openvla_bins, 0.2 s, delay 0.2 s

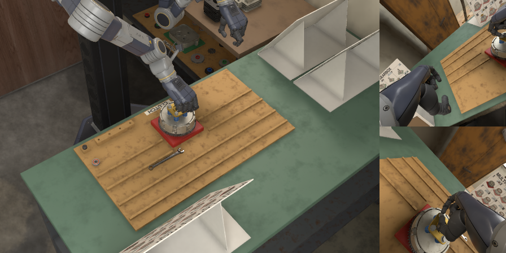R -16 -56 1612, 0 66 75, 80 45 -40, 0, tips 18 35 106, 20 55 108, 7 45 63, -10 43 56, -22 42 51. L 142 -302 1706, -3 65 76, -62 -61 50, 24, tips 16 -20 106, 16 -74 108, 6 -44 74, -10 -40 66, -22 -39 59. Base. Camera 1303, 3 -65 -76

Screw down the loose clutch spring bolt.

128 127 129 126 163 168 0 128 128 128 128 128 128 128 128 128 128 128 128 128 128 128 128 128 128 128 128 128 65 128 128 128 128 128 128 128 128 128 128 128 128 128 128 128 128 128 128
